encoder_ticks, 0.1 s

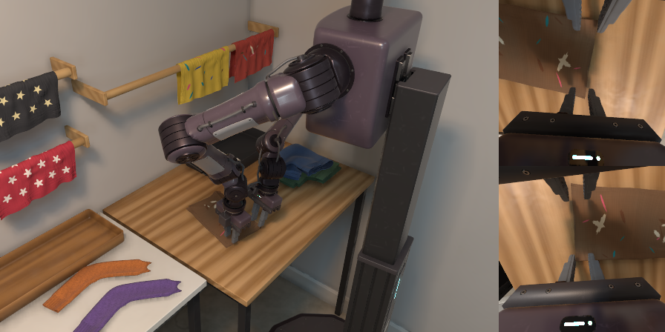R joints 44 18 -104 87 -42 -46 67, 301 13 837, 15 10 -98, 96 -26 12, 24. L joints 62 31 -125 94 -33 -30 40, 333 124 835, 11 -7 -99, -96 26 -13, 24. Torso joints 944. Base. Camera -278 1060 1822, 43 -72 -54, -85 -52 3
2544,2252,867,3034,1570,1527,2806,24,2752,2399,629,3117,1668,1704,2498,24,944,0,0,2048

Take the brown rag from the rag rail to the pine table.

2540,2250,857,3019,1593,1535,2790,24,2738,2386,628,3089,1682,1710,2488,25,944,0,0,2048
